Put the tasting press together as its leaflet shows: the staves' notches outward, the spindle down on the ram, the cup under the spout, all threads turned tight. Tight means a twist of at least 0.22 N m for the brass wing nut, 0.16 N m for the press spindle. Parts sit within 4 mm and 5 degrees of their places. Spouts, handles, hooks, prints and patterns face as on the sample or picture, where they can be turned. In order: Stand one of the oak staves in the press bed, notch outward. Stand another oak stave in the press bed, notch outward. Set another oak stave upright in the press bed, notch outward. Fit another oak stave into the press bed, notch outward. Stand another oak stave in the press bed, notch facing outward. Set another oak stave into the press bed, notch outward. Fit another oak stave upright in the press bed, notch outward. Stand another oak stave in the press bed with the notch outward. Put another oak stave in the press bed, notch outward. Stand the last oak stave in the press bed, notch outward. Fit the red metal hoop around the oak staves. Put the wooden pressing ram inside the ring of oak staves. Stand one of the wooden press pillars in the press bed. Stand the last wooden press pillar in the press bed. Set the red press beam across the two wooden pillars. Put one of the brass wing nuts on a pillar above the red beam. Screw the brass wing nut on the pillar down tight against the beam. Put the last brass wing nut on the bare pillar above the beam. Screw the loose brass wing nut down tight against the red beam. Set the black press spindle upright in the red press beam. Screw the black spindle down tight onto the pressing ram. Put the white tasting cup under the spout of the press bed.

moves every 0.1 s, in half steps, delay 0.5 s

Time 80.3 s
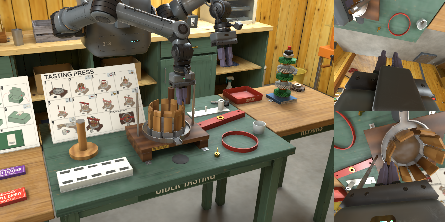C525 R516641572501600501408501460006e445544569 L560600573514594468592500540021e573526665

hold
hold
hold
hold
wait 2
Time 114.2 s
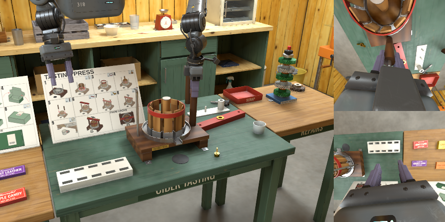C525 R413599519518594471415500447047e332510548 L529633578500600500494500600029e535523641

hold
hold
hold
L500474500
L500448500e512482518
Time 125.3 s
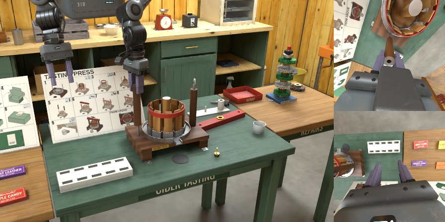C525 R413599519518594471415500447047e332509548 L472621553500600500569500428029e499516613

hold
L500500500
hold
hold
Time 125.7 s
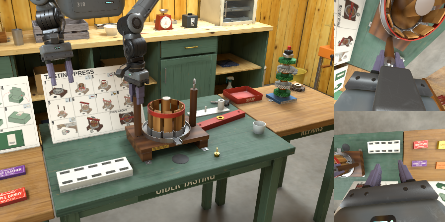C525 R413599519518594471415500447047e332510548 L472632553500600500569500428029e497523611

hold
hold
L500500502
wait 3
L500502500500500500515
hold
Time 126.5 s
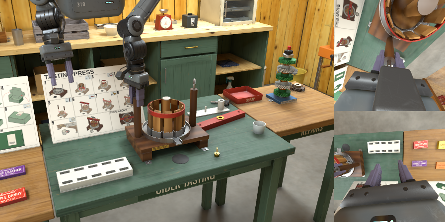C525 R413599519518594471415500447047e332510548 L472633553500600500569500428029e497523611

hold
hold
hold
hold
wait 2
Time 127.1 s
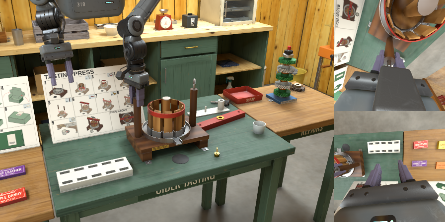C525 R413599519518594471415500447047e332510548 L472633553500600500569500428043e497523611

L502474500
L502450500
L502436498
L501440504500498502500
L508456519499486504500
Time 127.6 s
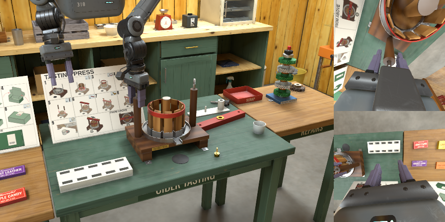C525 R413599519518594471415500447047e332510548 L472633553500600500569500428044e497524611

L518476537496472509500
L530498565493452516500
L538516586490434522500
L541528600493426528500
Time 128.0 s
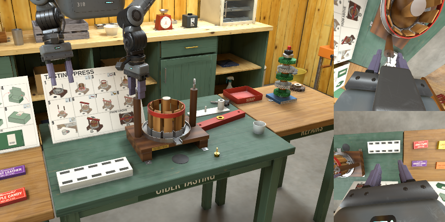C525 R413599519518594471415500447047e332510548 L472621553500600500570500428044e500515613

L540534604496424531500
L536536605499424533500
L530536608501424535500
L526538609506426538500
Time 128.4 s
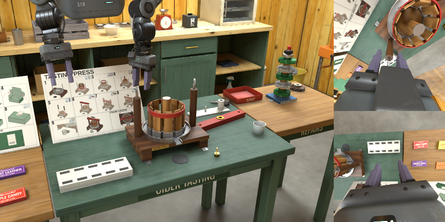C525 R413599519518594471415500447047e332510548 L477619564492599494587504450044e514514621

L522540608508428541500
L516542609511430543500e526542658
L512542610513432544500e509532653
L508542609516434548500e495524644
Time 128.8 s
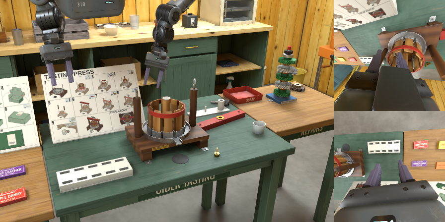C525 R413599519518594471415500447047e332510548 L485626586476595482597526505044e540525648

L502544610518436549500
L496546609521438551500
L492548608523442552500
L489550606528444556500
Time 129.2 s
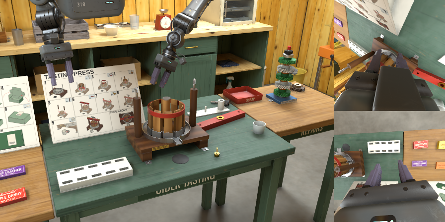C525 R413599519518594471415500447047e332510548 L489635610460587470568550554044e551536682

L488550602528446558500
L485554597530452555500
L484556589529458553500
L488552562523468542500
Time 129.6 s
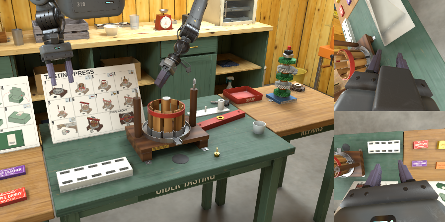C525 R413599519518594471415500447047e332509548 L489646637445572458505553585044e547541716

L493542536516480529500
L497524513510490516500
hold
hold
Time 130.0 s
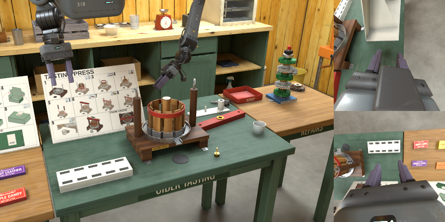C525 R413599519518594471415500447047e332509548 L487656656436559451460528587044e544544722

L500500500
hold
L500500500
hold
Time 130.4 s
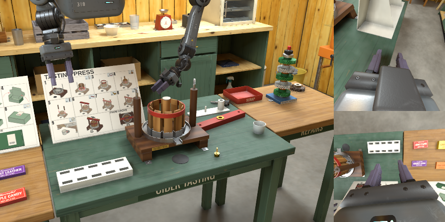C525 R413599519518594471415500447047e332509548 L485663663432551448444510583044e543551719

hold
L523498483507500493526
L552496465513498485500
L581492447518498478500
L593492438523498475500
L602492432525498470500
L606494429527500470500
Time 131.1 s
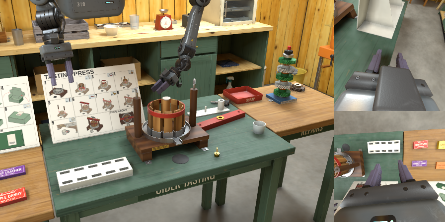C525 R413599519518594471415500447047e332509548 L486663663432552449445509583044e543551719

L606494431527500470500
L608494429525498470500
L608498431526498468500e518498419
L608498429526498468500e516496407
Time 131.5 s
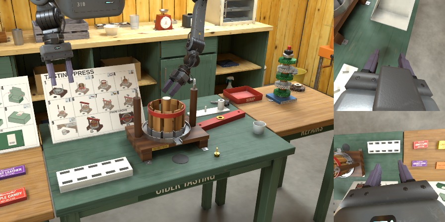C525 R413599519518594471415500447047e332509548 L507662649446573458445507583070e546544718

L608500429524498468500e510500398
L607506433524496468500e503504387
L605514434524496468500
L596522439525498470500
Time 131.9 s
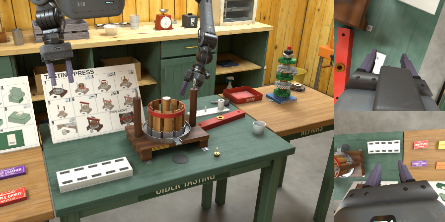C525 R413599519518594471415500447047e332509548 L527661636462588471445503583070e548544709

L568530455520500478500
L541536473513500483500
L519528492
hold
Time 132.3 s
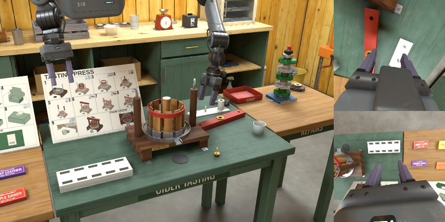C525 R413599519518594471415499447047e332509548 L551661621485598488444501583070e550543688

hold
hold
hold
hold
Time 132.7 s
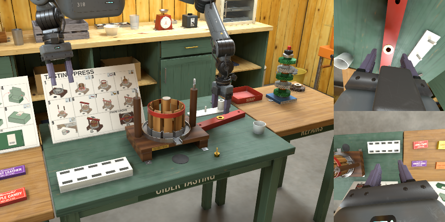C525 R413599519518594471415499447047e332510548 L564667612500600501443499582070e546548666

L500520500
L502542502500498500500
L500552502
L500550500
L500540498
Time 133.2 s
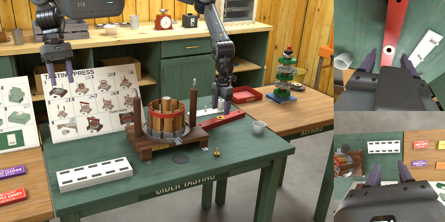C525 R413599519518594471415500447047e332510548 L565668612500600500443500582070e545549665

L500530500
L502516500
hold
hold
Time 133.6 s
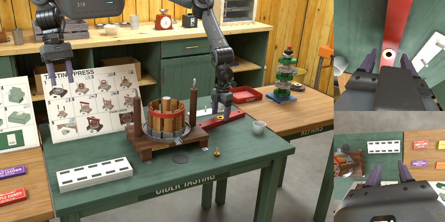C525 R413599519518594471415500447047e332510548 L565676612500600501442499582070e542554662

L500498500500500500460
L500500500500500500460
L500500500500500500460
hold
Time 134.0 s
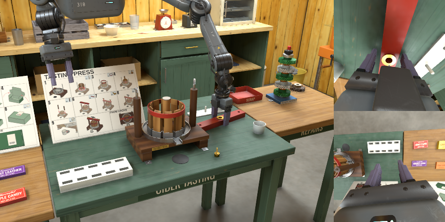C525 R413599519518594471415500447047e332510548 L565682612500600501442500582070e539560659

hold
L500500500500500500460
L500500500500500500460
L500500500500500500490
L500500500500500500490
L500500500500500500490
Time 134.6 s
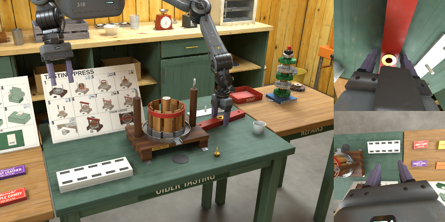C525 R413599519518594471415500447047e332510548 L565682612500600500442500582060e539559659

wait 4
L500472500
L500444500
L505418497e531438530
L500408500500498500500e531434532
L478422504500488500500e526448538
L449444512500478500500
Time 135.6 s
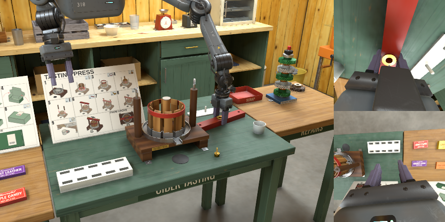C525 R413599519518594471415500447047e332510548 L565682612500600500442500582044e539559659

L417460521500470502500
L397468525500462502500
L385476528500458500500
L381482528500458500500
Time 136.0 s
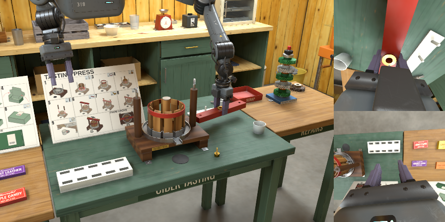C525 R413599519518594471415500447047e332509548 L564666612501600500442500581044e545548665

L381488528498458502500e500506512
L381492528498458502500e498508500
L382496530500458502500
L381502528500458500500
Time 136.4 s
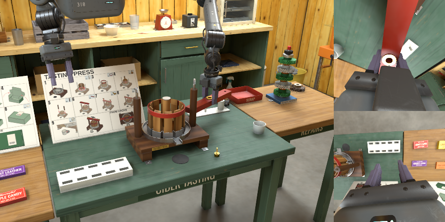C525 R413599519518594471415500447047e332510548 L548657617501600501425500566044e549543675

L383514528500458500500
L388526529500458502500
L409542523500462502500
L436556517502468502500e471552469
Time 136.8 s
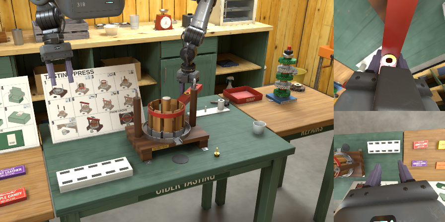C525 R413599519518594471415500447047e332510548 L522654623501600500407500538044e549545679

L467570509500482500500e473546479
L488576502500494500500e480540492
L500566502e483532497
L502550500e487524498
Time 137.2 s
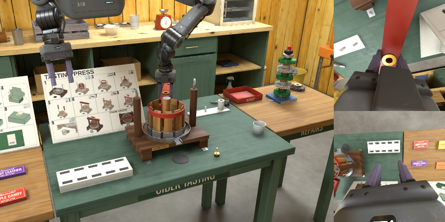C525 R413599519518594471415500447047e332509548 L497658630500600500400500506044e546554673

L504526499e494512499
Le498502500
hold
L500496500
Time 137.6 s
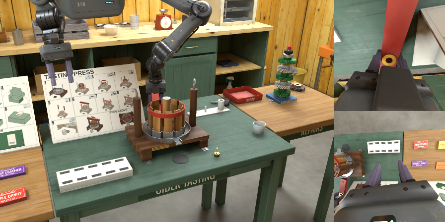C525 R413599519518594471415499447047e332510548 L487673632500600501400500490044e540565668

hold
hold
hold
L503496483500498500500
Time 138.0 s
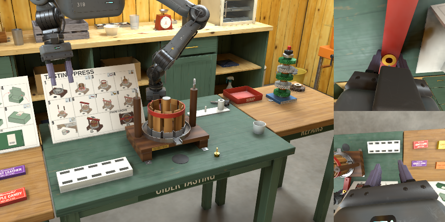C525 R413599519518594471415500447047e332510548 L488681632500600501400500490044e538568668

L505496466
L505496456
L506496458
L504496458498500500500
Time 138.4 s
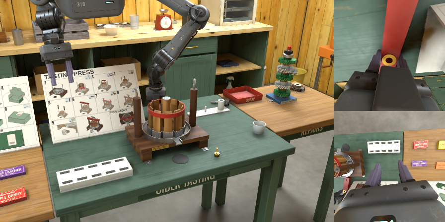C525 R413599519518594471415500447047e332509548 L488681632500600501400500491044e538568668

L506498458e490496471
L504498460
L506496460
L506496458
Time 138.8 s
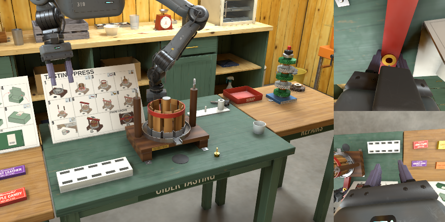C525 R413599519518594471415500447047e332509548 L488681625500600501401500490044e537569665

L506496458
L504496458
L506496460
L506496460
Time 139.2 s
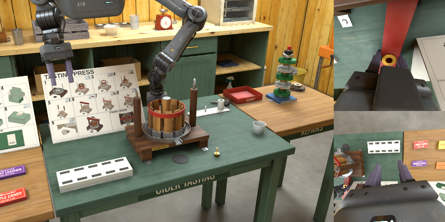C525 R413599519518594471415500447047e332509548 L489681616500600500401500490044e534568659

L504498460
L504500469
L502502479
hold
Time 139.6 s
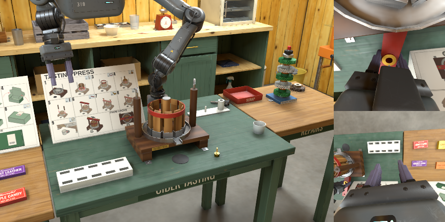C525 R413599519518594471415500447047e332509548 L490681607500600500401500490044e532569654

L501498496
hold
hold
hold
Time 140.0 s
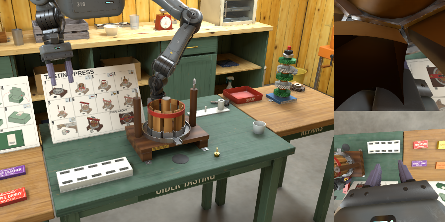C525 R413599519518594471415500447047e332509548 L491681600500600500401500490044e528569648

L500500502500500500514
hold
hold
hold
hold
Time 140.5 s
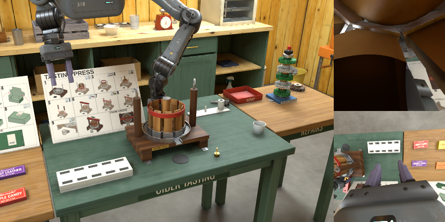C525 R413599519518594471415500447047e332509548 L491682599500600500401500490044e528569648

L500500500
hold
hold
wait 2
L497498523492500500500e521492522
